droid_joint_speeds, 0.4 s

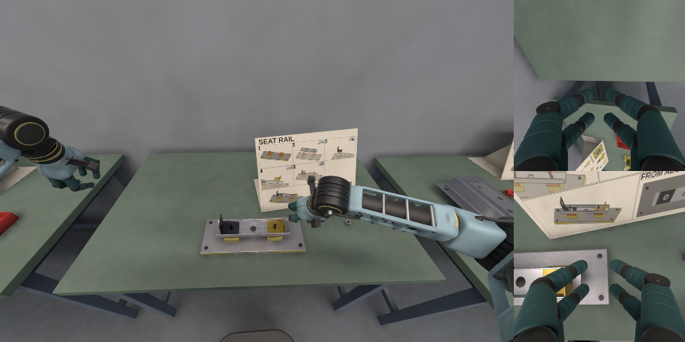R joints 61 58 -75 129 -128 82 -17, 444 -175 973, 37 3 -93, -6 -100 -5, 28, tips 18 -23 131, 19 22 131, -19 22 131, -19 -22 131. L joints 54 73 -36 98 64 -95 6, 517 475 1111, 33 22 -92, -94 20 -29, 12, tips 19 14 131, 19 -14 131, -19 -14 131, -19 14 131. Torso joints 765. Base. Camera 136 -4 1470, 73 -4 -68, -6 -100 0

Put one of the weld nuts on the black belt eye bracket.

[-0.10, 0.52, 0.07, -0.16, 0.07, -0.34, -0.32, 0.74, 0.000, 0.000, 0.000, 0.000, 0.000, 0.000, 0.000, 0.000, 0.000, 0.000, 0.000, 0.000, 0.00, -0.01, 0.00, -0.01, 0.00, 0.00, 0.00, 0.89, 0.000, 0.000, 0.000, 0.000, 0.000, 0.000, 0.000, 0.000, 0.000, 0.000, 0.000, 0.000, 0.000, 0.000, 0.000, 0.000]
